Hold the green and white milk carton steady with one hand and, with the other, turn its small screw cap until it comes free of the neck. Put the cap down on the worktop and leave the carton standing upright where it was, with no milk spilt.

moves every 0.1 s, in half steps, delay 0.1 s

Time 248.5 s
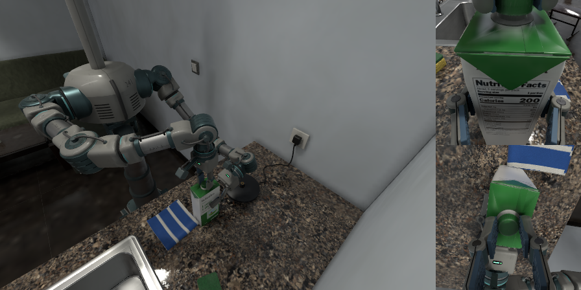C540 R495627354500600500414500551026e417586344 L497652355427525437435500576059e485649450

R495496498500390500500
R496496500500392500500
R496496500500392500500
R496496500500392500500e504492503
R496496500500392500500
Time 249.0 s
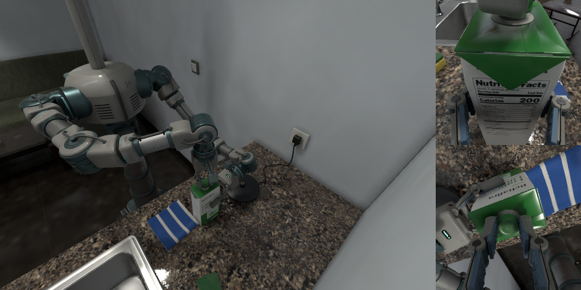C540 R495627354500600500411500455026e417586343 L497652355427525437435500576059e485649449

R496496500500400500500
R496498500502418499500
R496494500502444499500
R496490500500474500500
R496488500
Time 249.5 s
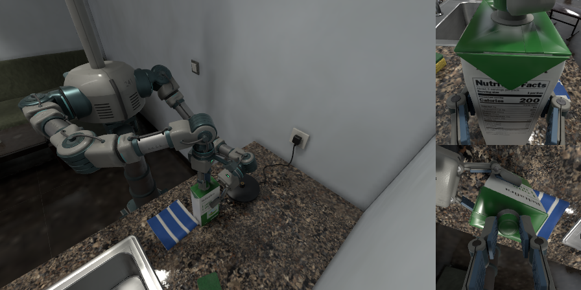C540 R495627354500600500463500407026e416585343 L497652355427525437435500576059e485648449

R496486500
R496488502
R496492502
hold
hold
R496486495 L496498500500500500516
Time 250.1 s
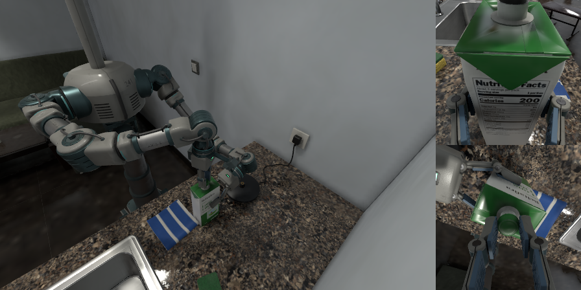C540 R495625354500600500464500407026e416584343 L497652355427525437435500576059e485648449

R491476486500502500500 L496498500500500500530
R485474463500504500500
R477476436500506500500 L496494502499500498529
R470482412500508500500 L498494501
R465492401500510500500e477488475 L501496502
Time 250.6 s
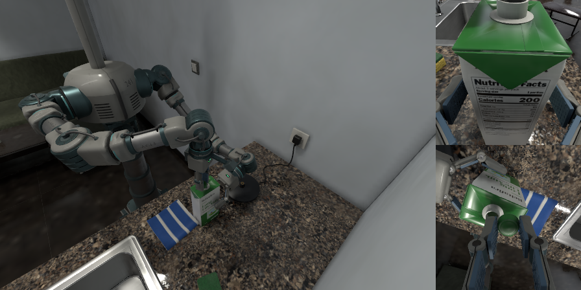C540 R493620346500600500461500408026e414581341 L497652355427525437435500576096e485648450

R466508399500510500500 L503494507
R467524405500510500500 L510492513
R473552422500508500500 L524488524
R480578443497508499500 L538482535
R487596468497510499500 L548476542e524482509
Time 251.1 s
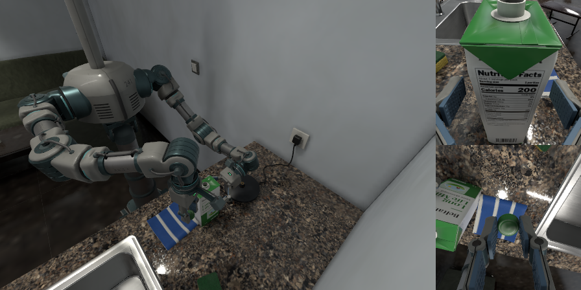C540 R486625321500600501453501412026e408583333 L500651358427526437435501576096e486647451

R490602489497510499500 L550470545e525478506
R494602501500508500500 L546462542
R496602502500508500500 L540452539
R496600502499508498500 L531450530
R495592503499508498500 L522452523
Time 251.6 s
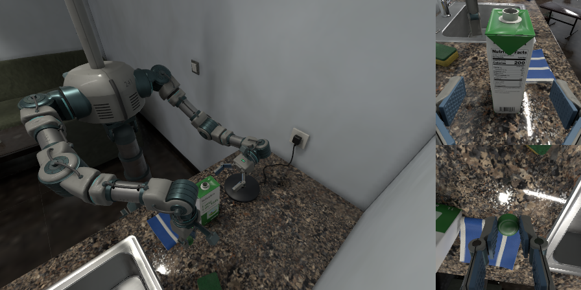C540 R485653316499600500446500416026e406597333 L513643369427526437435501576096e493642455

R495576503499508498500 L510462513
R496560502 L503476507
R496538502499504498500 L499486503
R494524501
R494516501
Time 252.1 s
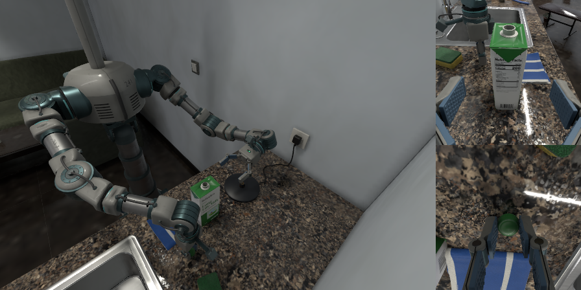C540 R485673316500600500441500419026e407607336 L518635372427526437435501576096e496639456

R496516500 L496496500
R496510502
R496504502
hold
hold
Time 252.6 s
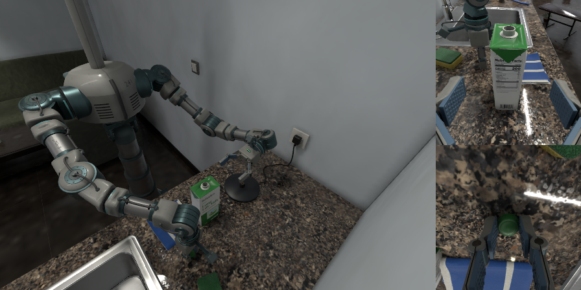C540 R485677316500600500441500419026e408609338 L517635372427526437435501576096e496639456

hold
hold
R495502503500500500520
hold
hold
hold
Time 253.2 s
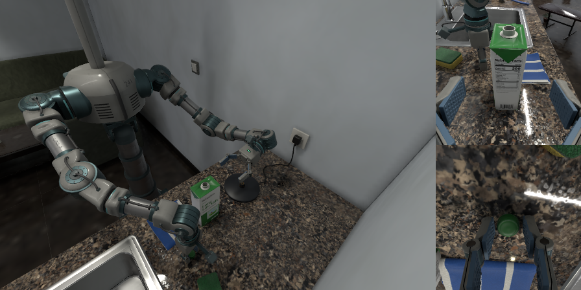C540 R485677316500600500441500419043e408610338 L517635372427525437435501576096e496639456

R496492502500500500505
R496484502498500496500e499488494
R496470500497500493504
R495446494491500485500
R494428487487500477504
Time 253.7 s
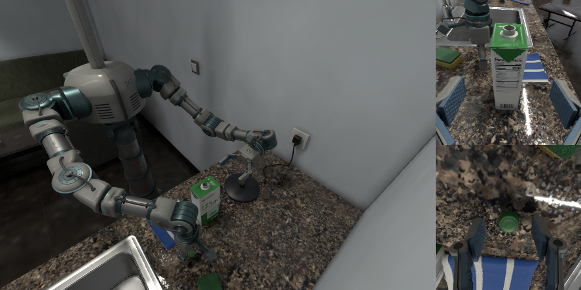C540 R485674316504600498441500419055e406608335 L518635372427525437435501576096e496639456

R492418477484500470500
R490420469480500465504
R491422462477500460500
R491430462478500457500
R491446471482498466500
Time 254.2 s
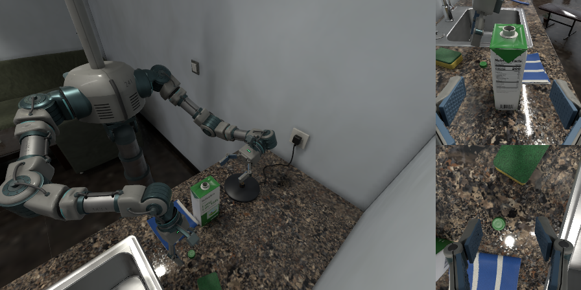C540 R484653308534592479441504419064e387602320 L517635372427525437435501576096e496639456

R494466483487498477500
R497484493
R498494496498500496500
hold
hold
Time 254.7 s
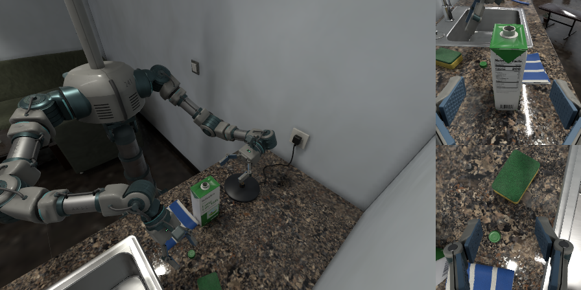C540 R483647304547584473443506418064e377601316 L517635372427526437435501576096e496639456

hold
R497496504
hold
hold
hold
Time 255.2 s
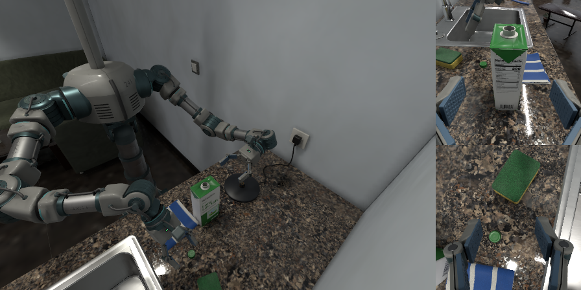C540 R483647305547584473443506418064e377601316 L517635372427526437435501576096e496639456

hold
hold
hold
hold
hold
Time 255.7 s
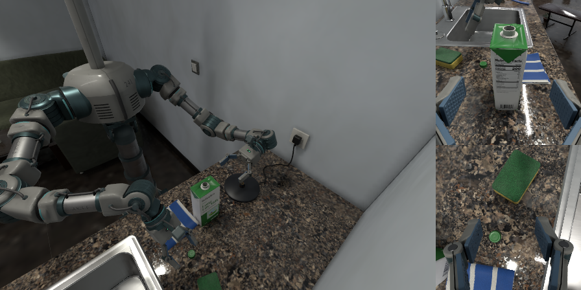C540 R483647305547584473443506418064e377601316 L517635372427526437435501576096e496639456

done
